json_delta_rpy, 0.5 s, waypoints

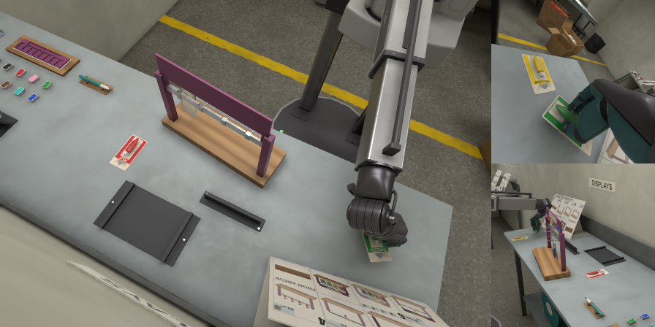R 675 242 53, 5 5 -100, -62 79 0, 21, tips 16 29 122, 21 65 123, 4 65 122, -13 63 119, -28 62 107. Base. Camera 1039 -5 820, -42 -19 -89, -49 87 5

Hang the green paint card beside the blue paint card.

{"arm": {"position": {"x": -72.3, "y": -163.1, "z": 38.6}, "rotation": {"roll": 17.7, "pitch": -27.4, "yaw": -9.2}, "grip": 0.06, "thumb": {"thumb_x": 0.1, "thumb_y": 17.5, "thumb_z": -6.2}, "index": {"index_x": 0.0, "index_y": -12.2, "index_z": -2.8}, "middle": {"middle_x": -0.7, "middle_y": -3.3, "middle_z": -0.6}, "ring": {"ring_x": 0.3, "ring_y": -3.0, "ring_z": -0.9}, "little": {"little_x": 0.1, "little_y": -0.1, "little_z": 0.0}}}
